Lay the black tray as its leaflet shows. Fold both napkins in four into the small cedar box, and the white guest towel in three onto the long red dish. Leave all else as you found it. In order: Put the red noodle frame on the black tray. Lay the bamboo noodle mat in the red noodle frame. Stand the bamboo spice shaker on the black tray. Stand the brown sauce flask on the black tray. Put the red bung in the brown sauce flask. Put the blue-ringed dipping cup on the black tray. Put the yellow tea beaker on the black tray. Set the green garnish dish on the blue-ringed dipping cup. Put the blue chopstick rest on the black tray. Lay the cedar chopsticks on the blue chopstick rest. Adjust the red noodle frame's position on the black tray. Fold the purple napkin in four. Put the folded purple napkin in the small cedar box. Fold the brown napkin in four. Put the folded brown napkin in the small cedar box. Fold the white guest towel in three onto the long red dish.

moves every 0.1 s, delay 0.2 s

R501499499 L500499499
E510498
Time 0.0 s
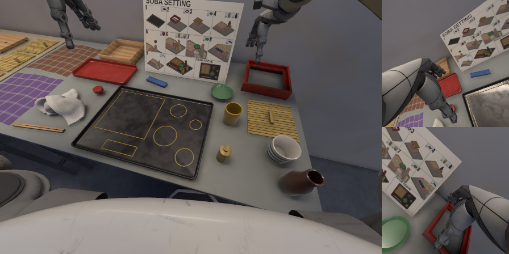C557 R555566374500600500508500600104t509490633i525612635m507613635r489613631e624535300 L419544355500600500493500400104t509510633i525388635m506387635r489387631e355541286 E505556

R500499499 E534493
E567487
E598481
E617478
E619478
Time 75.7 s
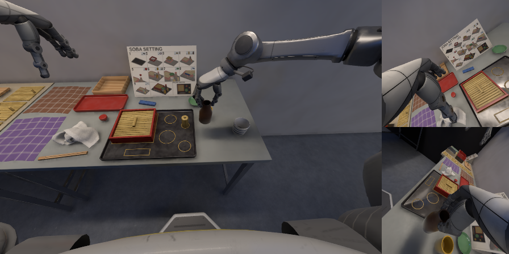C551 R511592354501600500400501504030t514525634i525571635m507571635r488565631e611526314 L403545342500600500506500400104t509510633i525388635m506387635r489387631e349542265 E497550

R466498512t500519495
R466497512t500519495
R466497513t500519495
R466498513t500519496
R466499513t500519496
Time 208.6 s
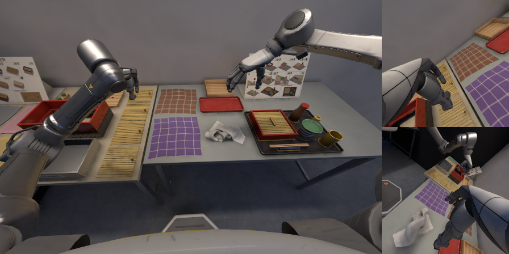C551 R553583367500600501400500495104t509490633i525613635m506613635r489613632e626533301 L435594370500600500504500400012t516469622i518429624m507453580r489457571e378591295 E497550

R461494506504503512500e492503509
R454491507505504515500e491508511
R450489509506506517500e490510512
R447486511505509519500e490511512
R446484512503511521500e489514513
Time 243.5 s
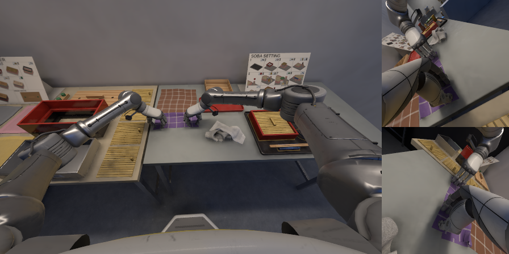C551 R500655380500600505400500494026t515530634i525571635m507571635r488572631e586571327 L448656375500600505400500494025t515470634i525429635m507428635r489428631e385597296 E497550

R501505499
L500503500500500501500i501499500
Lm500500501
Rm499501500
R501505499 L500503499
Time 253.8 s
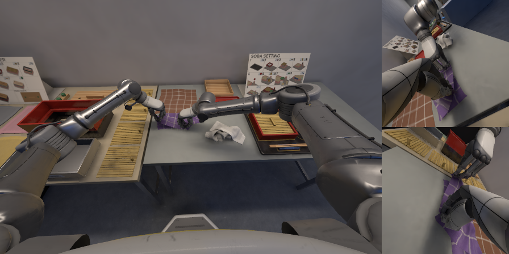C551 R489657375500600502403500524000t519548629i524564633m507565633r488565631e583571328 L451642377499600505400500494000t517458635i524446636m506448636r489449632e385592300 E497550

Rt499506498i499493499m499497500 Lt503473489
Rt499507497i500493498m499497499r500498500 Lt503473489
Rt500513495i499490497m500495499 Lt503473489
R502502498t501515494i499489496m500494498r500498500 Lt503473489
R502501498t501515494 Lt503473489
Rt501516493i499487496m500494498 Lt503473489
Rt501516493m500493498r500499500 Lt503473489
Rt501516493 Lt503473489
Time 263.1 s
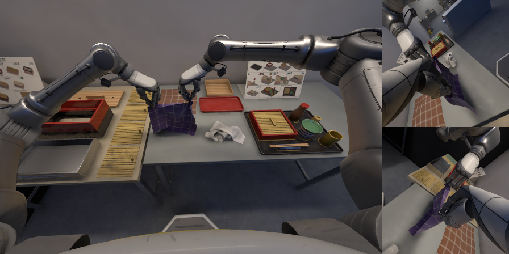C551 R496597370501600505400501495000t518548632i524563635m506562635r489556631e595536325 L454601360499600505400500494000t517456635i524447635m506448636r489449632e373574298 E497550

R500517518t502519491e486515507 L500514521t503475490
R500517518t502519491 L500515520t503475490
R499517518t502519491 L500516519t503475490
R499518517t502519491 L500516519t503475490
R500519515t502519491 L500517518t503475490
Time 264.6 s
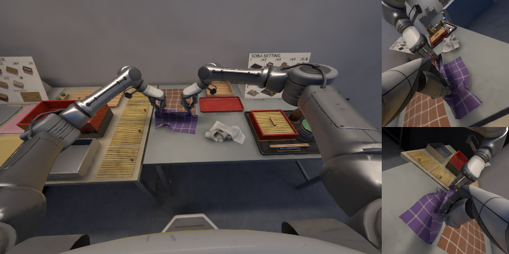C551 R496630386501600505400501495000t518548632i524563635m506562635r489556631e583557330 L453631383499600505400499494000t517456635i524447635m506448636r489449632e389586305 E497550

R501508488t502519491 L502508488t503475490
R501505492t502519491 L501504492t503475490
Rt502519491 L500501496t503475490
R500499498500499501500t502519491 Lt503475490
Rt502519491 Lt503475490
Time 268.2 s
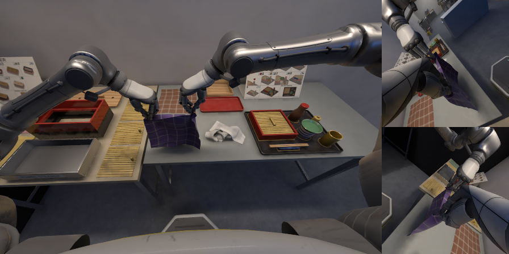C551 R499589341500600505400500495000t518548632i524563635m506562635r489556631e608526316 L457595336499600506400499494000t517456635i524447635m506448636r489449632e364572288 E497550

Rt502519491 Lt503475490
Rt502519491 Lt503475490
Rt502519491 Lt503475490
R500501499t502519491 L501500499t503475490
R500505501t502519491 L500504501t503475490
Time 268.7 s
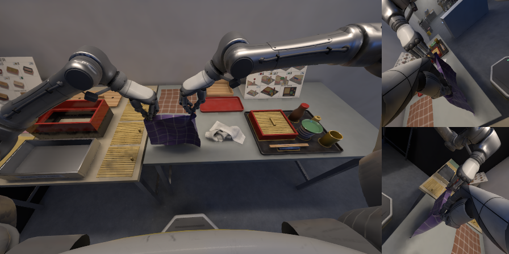C551 R499589340500600505400500495000t518548632i524563635m506562635r489556631e608526316 L457595336499600505400500494000t517456635i524447635m506448636r489449632e364572288 E497550

R500510503t502519491 L500510503t503475490
R500515507t502519491 L500515506t503475490
R500516511t502519491 L500516511t503475490
R499513518t502519491 L500513518t503475490
R499510524t502519491e490508508 L499510523t503475490
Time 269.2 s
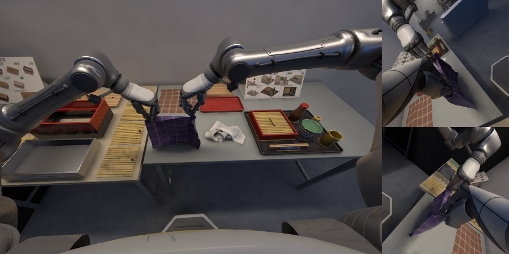C551 R499593342500600505400501495000t518548632i524563635m506562635r489556631e607529318 L457599338499600505400500494000t517456635i524447635m506448636r489449632e365574288 E497550

R499508526t502519491 L499507525t503475490
R499506526t502519491 L499506526t503475490
R499505527t502519491 L499505526t503475490
R499505527t502519491 L499505526t503475490
R499505527t502519491 L499505526t503475490
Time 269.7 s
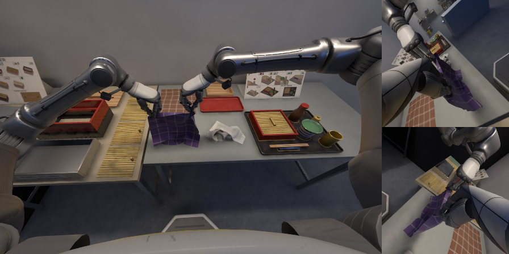C551 R498599355500600505400500495000t518548632i524563635m506562635r489556631e602533321 L456605350499600504400500494000t517456635i524447635m506448636r489449632e370577292 E497550

R499506526t502519491 L499506526t503475490
R499508526t502519491e485509508 L500506526t503475490
R500510525t502519491 L499508525t503475490
R499512523t502519491 L499512523t503475490
R499515522t502519491 L499514522t503475490
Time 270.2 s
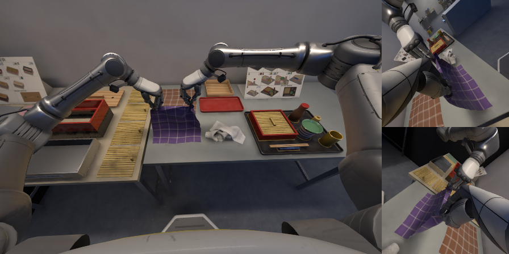C551 R497603371500600504400500495000t518548632i524563635m506562635r489556631e595539325 L456608365499600504400500494000t517456635i524447635m506448636r489449632e377578299 E497550

R500517521t502519491 L499515522t503475490
R500518519t502519491 L500516521t503475490
R499520518t502519491 L500518519t503475490
R500521516t502519491 L500519516t503475490
R500520513t502519491e485514504 L500519514t503475490
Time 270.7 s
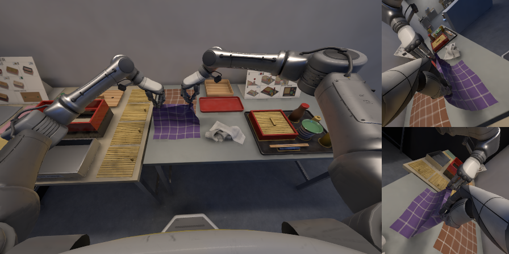C551 R497612383500600504400500495000t518548632i524563635m506562635r489556631e587547329 L455617378499600504400500494000t517456635i524447635m506448636r489449632e384580305 E497550

R499517510t502519491 L499516512t503475490
R500513507t502519491 L500512508t503475490
R500509504t502519491 L500508505t503475490
R500503502t502519491 Lt503475490
R500500499501500500500t502519491 Lt503475490
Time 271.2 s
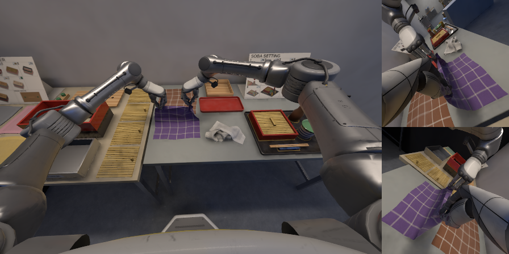C551 R496623390500600504400500495000t518548632i524563635m506562635r489556631e581554331 L454627386499600505400500494000t517456635i524447635m506448636r489449632e391583307 E497550

Rt502519491 Lt503475490
Rt502519491 Lt503475490
Rt502519491 Lt503475490
Rt502519491 Lt503475490
Rt502519491 Lt503475490
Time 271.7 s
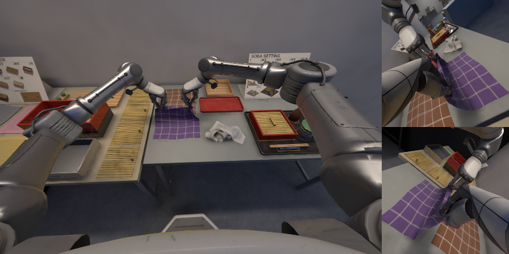C551 R496624391500600505400500495000t518548632i524563635m506562635r489556631e580555331 L454628387499600505400500494000t517456635i524447635m506448636r489449632e391583308 E497550

R501500497t502519491 L501500497t503475490
R501502493t502519491 L501501494t503475490
R501504489t502519491 L500503490t503475490
R501506485t502519491 L500505486t503475490
R501508482t502519491 L500507482t503475490
R500510479t502519491 L500508480t503475490
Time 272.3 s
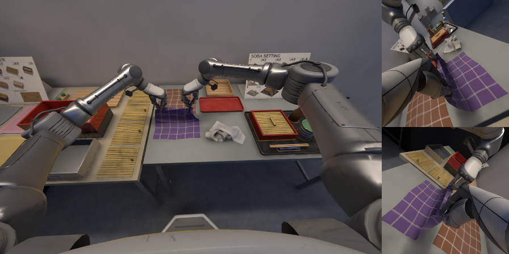C551 R496625389500600505400501495000t518548632i524563635m506562635r489556631e582555330 L454629385499600505400499494000t517456635i524447635m506448636r489449632e390584306 E497550

R500510478t502519491e508501497 L500509480t503475490
R501512478t502519491 L501510480t503475490
R501513479t502519491 L501511480t503475490
R501514480t502519491 L500512481t503475490
R501515481t502519491 L500514482t503475490e494507491
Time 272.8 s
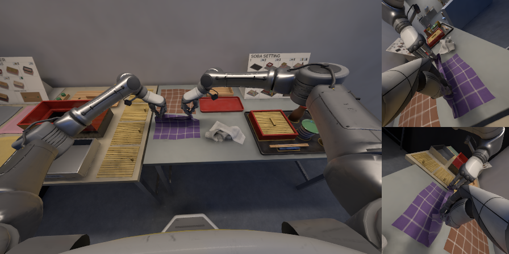C551 R496631379500600506400501495000t518548632i524563635m506562635r489556631e588556328 L454634375499600505400499494000t517456635i524447635m506448636r489449632e384589300 E497550

R501517482t502519491 L501515483t503475490e495507492
R501517483t502519491 L501515484t503475490
R501517483t502519491 L501516484t503475490
R501518483t502519491e502508498 L501515485t503475490
R501519484t502519491e500508499 L501516485t503475490
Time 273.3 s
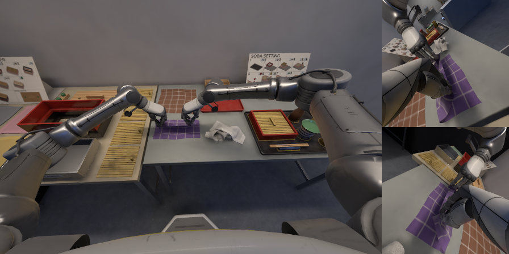C551 R497640369500600505400501495000t518548632i524563635m506562635r489556631e592559327 L455642366499600505400499494000t517456635i524447635m506448636r489449632e380594293 E497550

R501518486t502519491 L501516486t503475490
R501517488t502519491 L501516488t503475490
R501515490t502519491 L500513491t503475490
R501511492t502519491 L501510493t503475490
R500507494t502519491 L501506495t503475490
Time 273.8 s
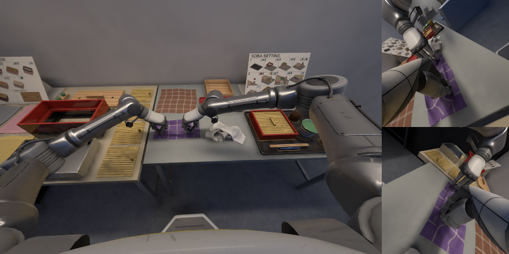C551 R497650362500600505400501495000t518548632i524563635m506562635r489556631e593563326 L455651359499600505400500494000t517456635i524447635m506448636r489449632e378599288 E497550

Rt502519491 Lt503475490
Rt502519491 Lt503475490
Rt502519491 Lt503475490
Rt502519491 Lt503475490
Rt502519491 Lt503475490
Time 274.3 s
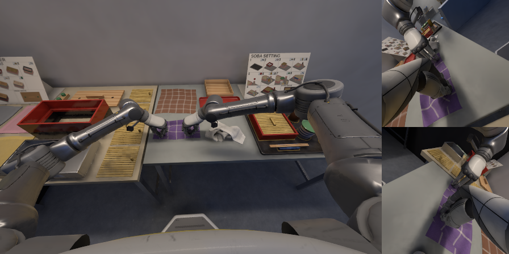C551 R497654360500600505400500495000t518548632i524563635m506562635r489556631e593566325 L455654357499600505400500494000t517456635i524447635m506448636r489449632e378600286 E497550

Rt502519491 Lt503475490
Rt502519491 Lt503475490
Rt502519491 Lt503475490
R501500498t502519491 L500500498t503475490
R501501497t502519491 L500501497t503475490
R500501496t502519491 L500502496t503475490
R500501495t502519491 L500502496t503475490
R500501495t502519491 L500502497t503475490
Rt502519491 Lt503475490
R501500499t502519491 Lt503475490
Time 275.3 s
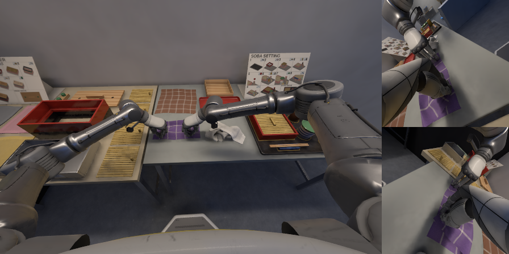C551 R497655359500600505400500495000t518548632i524563635m506562635r489556631e593566325 L455655356499600505400500494000t517456635i524447635m506448636r489449632e377601286 E497550

Rt502519491 Lt503475490
Rt502519491 Lt503475490
Rt501518491 Lt503476490
R501499499t500509495i499491496m500497498r500505501 L499501498t501485494i500503499m500501498r500494500
R503499499t497491501i500504499m500507500r500510500 L497501498t499503498i501490501m501487500r500488500
R503499499t496478502i501513500m500514500r500514500 L496500499t497515499i502482501m501481499r500476502
R503500499t496476503i501515501m500514501r500510499 L496500499t497518500i500485499r500484500
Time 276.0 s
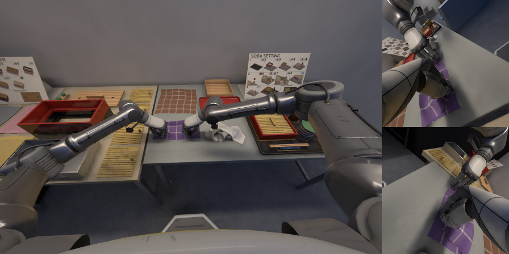C551 R497655358500600505400500495000t518548631i524562635m506563635r489559632e594567325 L455655356499600505400500494000t517455635i524447635m506446636r489445632e377601286 E497550

R503499499t497485502r500511500 L496499499i500485499m500488500r500491499
R504499499i500503500m500502500 L496499499t499505500i500493500m500495500
R503499499t500499500 L497499499t500501500i500497500m500498500
R503499499 L497499499
R503499499 L496500499m500501500
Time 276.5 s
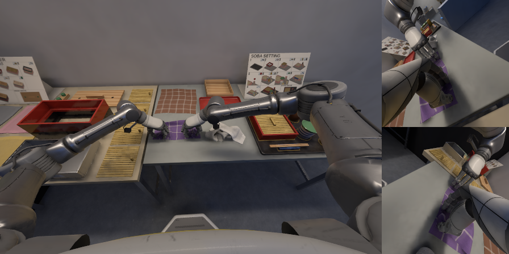C551 R499655359500600505400500495036t514524634i525577635m506577635r489577631e595566324 L452655356499600505400500494031t515473634i525426635m507426635r489426631e376600284 E497550

R503499499 L496501499
R503500499 L497501498
R503502499 L497501498
R502502499 L498501499
R501502499 Li500500501
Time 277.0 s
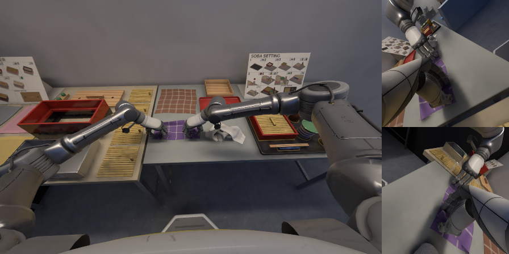C551 R501655359500600505400500495036t514525634i525577635m506577635r489577631e596566324 L450656356499600505400500494030t515473634i525426635m507426635r489426631e375600284 E497550

Li500501501
R500502499
hold
R501502499
Ri500500501
hold
R501501499 L499501499i500501499
R501498499 L499498499
R501493499 L499493499
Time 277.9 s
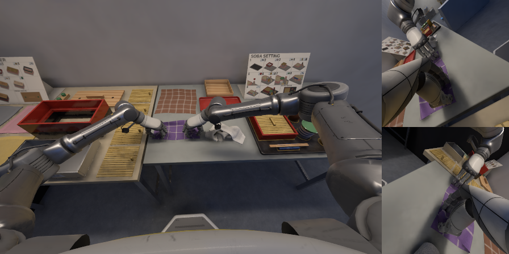C551 R501656359499600505400500495035t514525634i525576636m506577635r489577631e596567324 L450655356500600505400500494030t515473634i525426636m507426635r489426631e375600284 E497550

R500485499 L500485500
R500478500 L500479500i500499500
R501476504 L499477500
R502477508 L497477501
R502478511 L495479502
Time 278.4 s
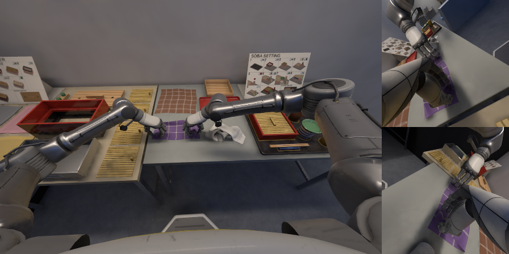C551 R501650359500600505400500495036t514525634i525577636m506577635r489577631e598563324 L449650356499600505400499494030t515473634i525427635m507426635r489426631e373598284 E497550

R502480511 L495480503
R502485508 L497484502
R501489505e497492502 L498489501
R501494502e495496503 L499494500
hold
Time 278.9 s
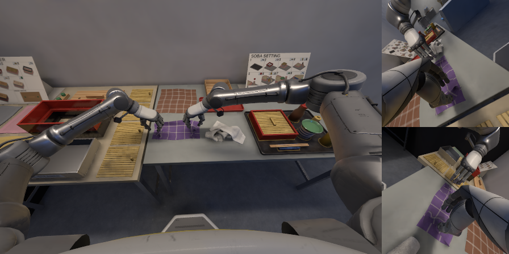C551 R502640365500600505400500495036t514525634i525577636m506577635r489577631e598558324 L447640357499600505400500494030t515473634i525426635m507427635r489426631e371592286 E497550

hold
hold
R499500504499500500500t500498500i500502499m500502500r500502500 L504500499t499504500i500496500m500496500r500496500
R497500509 L508500500501500500500i500495500m500495500r500495500
R495501514498500500500i500502500 L511501501
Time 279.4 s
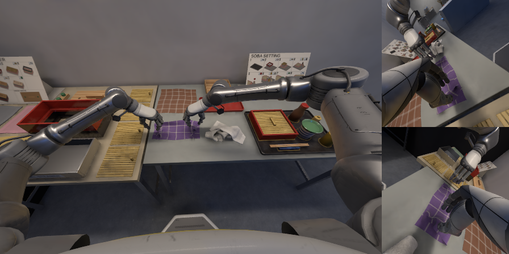C551 R502638366500600505400501495036t514525634i525577636m506577635r489577631e597556325 L447638358499600505400500494030t515473634i525426635m507426635r489426631e371591286 E497550

R493502519497500500500 L515502501502501500500
R492502523496500500500 L518503501t500501500
R491502525496500500500 L519504501502500500500
R488502523496500500500 L519504501
R484503519497500500500 L519504501
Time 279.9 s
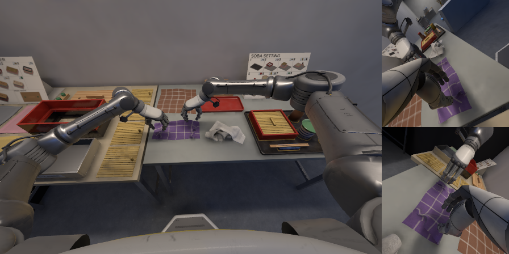C551 R498640376500600499400500495039t514523634i525579636m506579635r489579631e589560328 L454640359499600507400500495039t514477634i525421635m507422635r489421631e374594288 E497550

R478504510e467507507 L519505500
R474505501e469504507 L519505500
R473505497 L519505500
R474506496 L519505500
R473506496500501500500 L520505500
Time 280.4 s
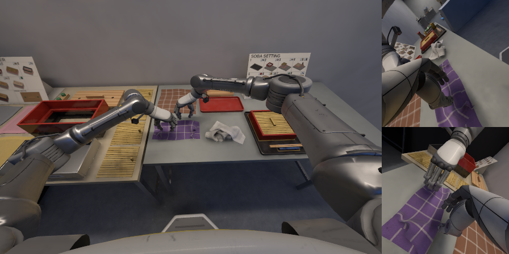C551 R487643382500600495400500494040t514523634i525579636m506579635r489579631e573565331 L465643360499600508400500495039t514477634i525421635m507422635r489421631e381597292 E497550

R474506496 L518506501
R478509497501500500500 L513510500
R485511497 L507512499
R493512497 L503511499
R498510498 L501508499
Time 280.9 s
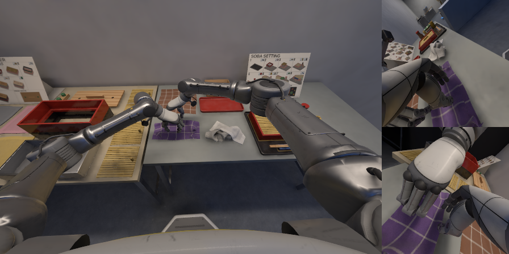C551 R473647381501600495400500495040t514523634i525579636m506579635r489579631e561569332 L473648360499600508400500495039t514477634i525421635m507422635r489421631e387601295 E497550

R501505499
hold
hold
hold
hold
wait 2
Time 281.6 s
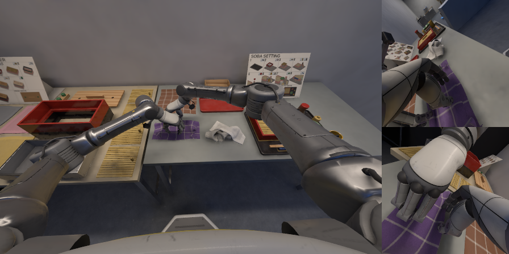C551 R472651381500600495400500495040t514523634i525579636m506579635r489579631e558572331 L473651360499600508400500495039t514477634i525421635m507422635r489421631e388603294 E497550

hold
R501502497 L501503498
R501506496 L501507498
R501508496e495504499 L501508498
R502507497 L501507498
R501503498 L502504498
R501501498
hold
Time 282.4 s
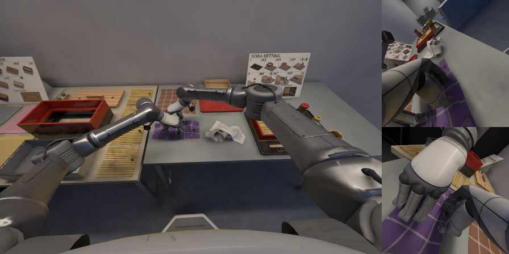C551 R472654380500600495400500495039t514523634i525579636m506578635r489579631e558573331 L473654360499600508400500495039t514477634i525421635m507422635r489421631e389604293 E497550

hold
Rm500502501 L500499500
R501501498 L500501500
R501502498 L501502499
Rm501502501 L501503499
L500503499
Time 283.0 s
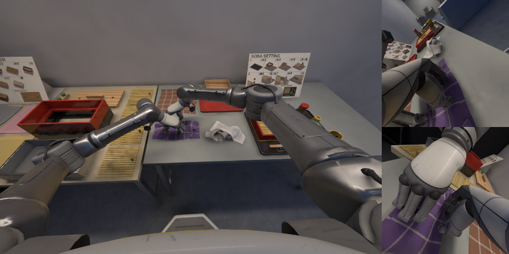C551 R472654380500600495400500495039t514523634i525579636m506578635r489579631e558573331 L473655360499600508400500495039t514477634i525421635m507422635r489421631e389605294 E497550

R501502498 L500504499500500500500i500499501
R500502498
Ri500500499
hold
Li500497501
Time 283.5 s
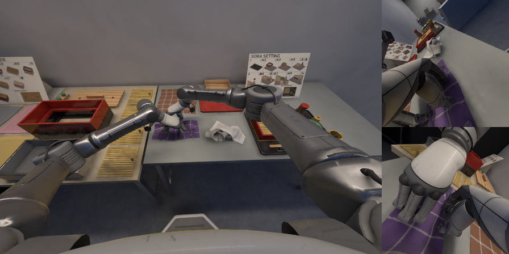C551 R472655380500600495400500495040t514523634i525578636m507579636r489579631e557574331 L474656360500600509400501495039t514477634i525423635m507422635r489421631e389605294 E497550

Rm500499499
Rt500501500i500501501m500497499r500498500 Lt500498500i500500501m500501500r500502500
R501500499t501504500i500497501m500494500r500495500 Lt501495500i500504500m500505500r500505500
R501501499r500495500 L499503500t501495500i500505500r500505500
R501501499t501504500i500495500m500495500r500495500 Lt501495500i500505500m500505500r500505500
R501501499t501504500i500495500m500494500r500495500 Lt501496500i500505500m500505500r500505500
Ri500495500r500495500 Lt501496500i500505500m500505500r500505500
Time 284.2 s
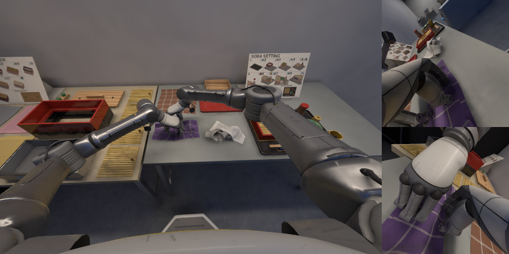C551 R472656380500600495400500495033t515526634i525576636m507574636r489574631e557574331 L474656361501600508400501495030t515473634i524426635m507426635r489426631e389605294 E497550

R501502499t501504500i500495500m500495500r500495500 Lt501496500i500505500m500505500r500506500
Ri500494500m500494500r500495500 Lt501496500i500504500m500505500r500505500
R501502499t501504500i500494500m500494500r500495500 Lt501496500i500504500m500505500r500506500
Rt501505500i500494499m500494499r500495500 Lt501496500i501504500m500505500r500506500
Rt501505500i500493499m499494499r500495500 L499504499t501496500i501504500m500505500r500506500
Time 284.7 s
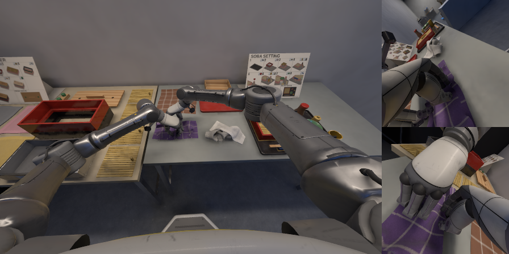C551 R472656381500600495400500495021t515529634i525568636m507566636r489566631e557574331 L474656361501600509400501495017t516466634i524433635m507434635r489434632e389605294 E497550

Rt501505500m499494500r500495500 Lt501496500i500504500m500505500r500506500
Rt501506500i500495500m500495500r500495500 Lt501495500i500503501m500505500r500506500
Rt501506500i499495500m500495500r500495500 L499503499t501494500i500503501m500506500r500506500
Rt500502499i499495500m500494499r500495500 Lt501493500i500505500m500507499r500505499
Ri500494500m500494500r500494500 Lt501496499i500502499m499504498r500502499
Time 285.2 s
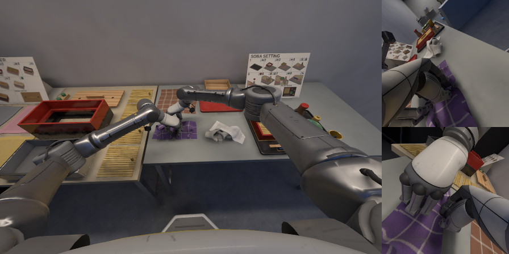C551 R472656381501600495400500495009t516533635i525561636m506557636r489558632e557574332 L474656361500600509400501495008t516463635i525439636m507439637r489444632e389605294 E497550

Ri500494500 Lt502483494i499508497m499508496r500502500
Ri500494499 Lt504471489i497514495m499511495
Rt501514497i498493497m500497498 Lt504468485i497517493m499511495
R502502499t503526492i497489495m499494496 Lt504469486
Rt504533487i496486493m499491495 Lt504469486
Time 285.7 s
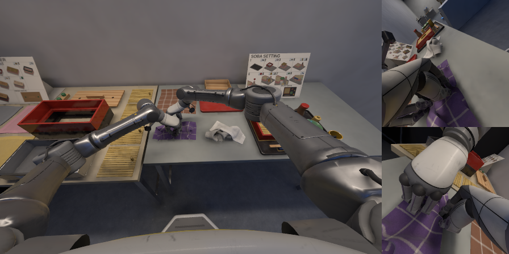C551 R472656380500600495400500495002t516533634i525552635m507551636r489551632e557574331 L474656361500600509400501495000t517458634i524444635m506444636r489449632e390605294 E497550

Rt504531487 Lt503471486i494513494
Rt503530487m499489494 Lt503471486
Rt503530487i495485493 Lt503471486i495514493
Rt503530487 Lt503471486i497516492
Rt503529487 Lt503471486
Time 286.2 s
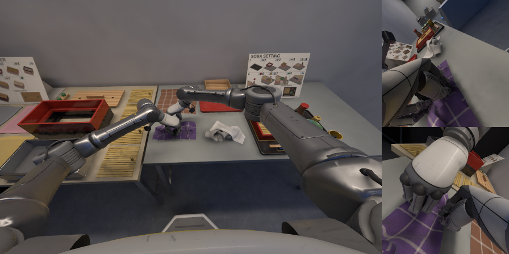C551 R472656380500600495400500495000t517539634i525551635m505553636r489551632e557574332 L474656361500600509400500495000t518455634i524444635m505445635r489449632e389605294 E497550

Rt503530487m501490495 Lt503471486
Rt503530487 Lt503471486
Rt503530487 Lt503471486
Rt503530487 Lt503471486
R501503499t503530487 Lt503471486
Rt503530487 Lt503471486
R502502499t503530487 Lt503471486
Rt503530487 Lt503471486
Rt503530487 Lt503471486
Rt503530487 Lt503471486
Rt503530487 Lt503471486
Rt503530487 Lt503471486
Rt503530487 Lt503471486
Rt503530487 Lt503471486
R501500499t503530487 L500501498t503471486
R501497500t503530487 L500498498t503471486
R501493500t503530486i494484492 L500494499t503471486
R500488499t503530486 L500490499t503471486
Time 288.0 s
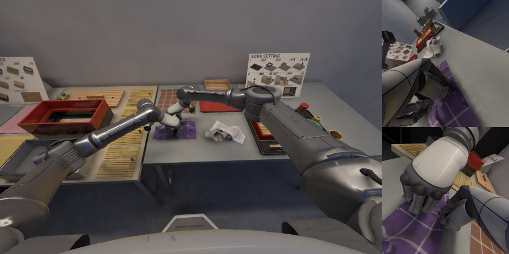C551 R472656380500600495400500495000t517539634i526551635m505552636r489551632e557574331 L474655361500600509400500495000t518455634i524443635m505445635r489449632e389605294 E497550

R500485499t503529487 L500486498t503471486
R500484499t503529487 L500485498t503471486
R500484499t503529487 L500485498t503471486
R500484500t503528487 L500485499t503471486
R500485499t503528487 L501486499t503471486
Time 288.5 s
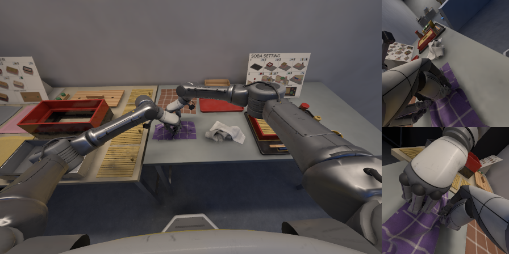C551 R472650380500600495400500495000t517541633i525552635m505550635r489551632e559571332 L473650360500600509400500495000t518455634i524443635m505444636r489449632e388602294 E497550

R500487499t503528487 L501488499t503471486
R500490499t503528487 L500490499t503472486
R500492499t503528487 L500493498t503472486
Rt503528487 L501496498t503471486
Rt503528487 Lt503471486
